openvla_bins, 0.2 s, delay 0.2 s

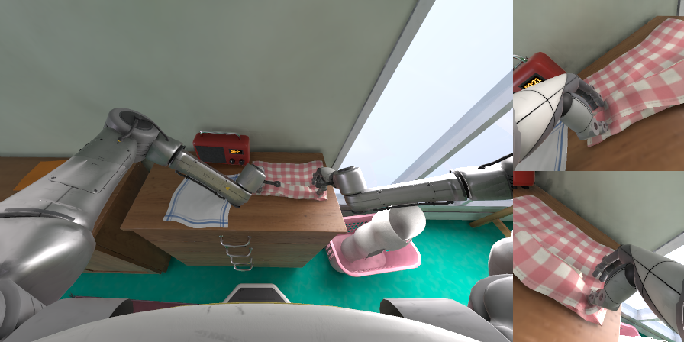R 274 72 770, -5 63 78, 3 -78 63, 34, tips 14 26 134, 26 77 136, 7 76 135, -11 79 133. L 16 66 777, 5 63 77, -4 78 -63, 34, tips 14 -26 134, 26 -75 136, 7 -77 136, -12 -78 133. Base. Head 0 50. Camera 1528, 0 -63 -78

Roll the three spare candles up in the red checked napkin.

129 124 128 128 128 128 118 128 128 128 128 128 128 128 128 128 128 128 128 128 124 128 128 128 128 119 128 128 128 129 132 129 128 128 128 128 128 128 128 128 128 128 128
